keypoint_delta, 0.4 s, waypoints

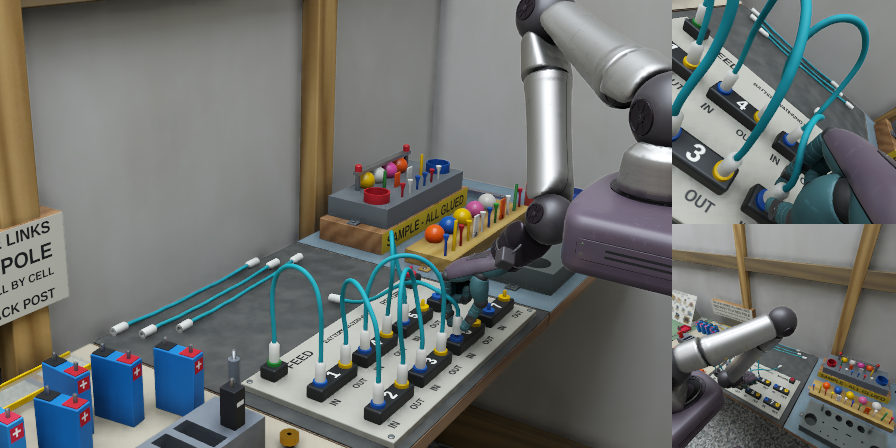R 220 648 1311, -5 100 3, -85 -6 52, 1, tips 18 36 124, 16 59 126, 7 45 64, -11 43 57, -22 42 52. Base. Camera 714, 1 35 94, 100 -3 0

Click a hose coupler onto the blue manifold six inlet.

R501517500497500502505501498t503536482i508462478m500500499r500500499l501500500 B500500500
